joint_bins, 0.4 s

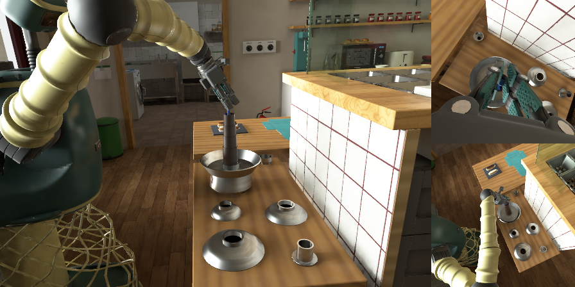R joints 132 35 68 118 92 66 71, 698 -22 334, 51 11 -85, 20 -98 0, 10. Torso joints 506. Camera 552 -1090 541, 7 94 -32, 99 -9 -4

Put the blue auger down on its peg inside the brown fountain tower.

127 128 127 129 127 127 129 0 128
